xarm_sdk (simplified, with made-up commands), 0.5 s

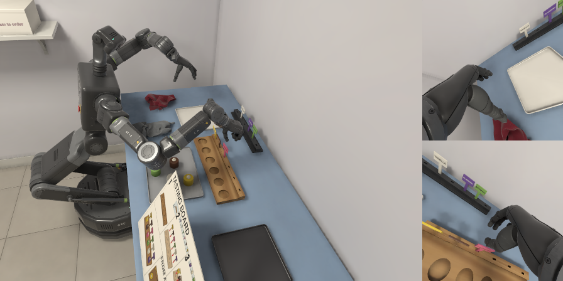R 571 -484 946, 5 6 -100, 99 -11 5, 26, tips 14 26 125, 23 67 125, 6 67 125, -10 40 66, -21 39 60. L 505 -9 1021, 0 0 -100, -100 0 0, 96, tips 15 12 123, 21 -106 124, 4 -106 125, -13 -107 122, -28 -104 102. Base. Camera 42 -1312 1770, 34 67 -66, 91 -40 7
right.set_servo_cartesian([570.8, -484.3, 946.4, 177.4, -3.7, 83.8])
right.set_gripper_position(231)
right.move_thumb(14.4, 26.0, 124.7)
right.move_index(23.4, 67.0, 125.4)
right.move_middle(5.9, 67.2, 125.1)
right.move_ring(-10.0, 40.2, 65.9)
right.move_little(-21.3, 38.8, 59.9)
left.set_servo_cartesian([504.7, -9.1, 1021.1, 179.9, 0.1, -89.9])
left.set_gripper_position(850)
left.move_thumb(15.1, 12.0, 123.1)
left.move_index(21.1, -105.7, 124.2)
left.move_middle(4.0, -106.2, 125.3)
left.move_ring(-12.5, -106.9, 121.5)
left.move_little(-28.1, -104.4, 102.2)
base.move(0.0, 0.0, 0.0)

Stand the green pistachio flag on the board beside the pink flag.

right.set_servo_cartesian([650.7, -452.2, 947.7, 178.8, -1.9, 82.8])
right.set_gripper_position(235)
right.move_thumb(14.6, 26.1, 124.7)
right.move_middle(5.4, 66.9, 125.6)
right.move_ring(-10.1, 40.3, 65.8)
right.move_little(-21.0, 38.7, 59.8)
left.set_servo_cartesian([504.4, -8.9, 1021.3, 179.9, 0.0, -89.9])
base.move(0.2, 0.0, 0.0)
